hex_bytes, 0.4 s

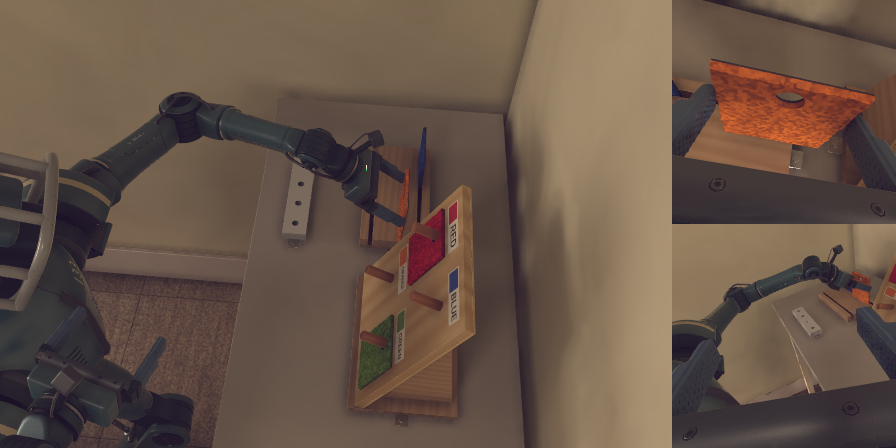R -271 933 542, 34 14 93, 94 5 -35, 110. L 154 1208 1015, 80 60 -7, -8 0 -100, 103. Base. Camera 1342, 2 79 62, 100 -2 0

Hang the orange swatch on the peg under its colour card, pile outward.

80080080080080080000065DB6B54880461E7FA192800800800
